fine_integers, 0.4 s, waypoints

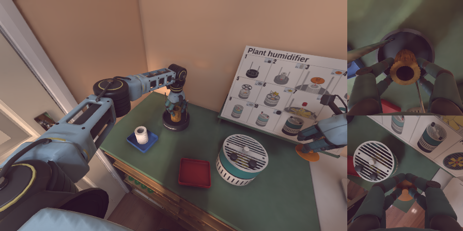R 523 -195 1070, 21 14 -97, 56 -83 0, 0, tips 19 -6 130, 19 7 130, -19 15 131, -19 -14 131. L 620 298 909, 0 0 -100, 87 -49 0, 43, tips 19 30 131, 19 -29 131, -19 -28 130, -19 28 131. Base. Head 29 44. Camera 127 40 1415, 62 35 -70, 48 -87 0
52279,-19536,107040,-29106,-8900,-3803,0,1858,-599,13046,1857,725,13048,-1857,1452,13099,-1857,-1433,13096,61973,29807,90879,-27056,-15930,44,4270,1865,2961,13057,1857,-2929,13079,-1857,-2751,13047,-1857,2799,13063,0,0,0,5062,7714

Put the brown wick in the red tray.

52254,-19546,107057,-29112,-8902,-3808,0,1858,-410,13014,1857,347,12928,-1857,1026,12974,-1857,-1067,12988,61995,29833,99060,-27070,-15923,47,2802,1834,1766,12795,1857,-960,12604,-1857,-1138,12576,-1857,1121,12675,-2,6,1,5053,7712
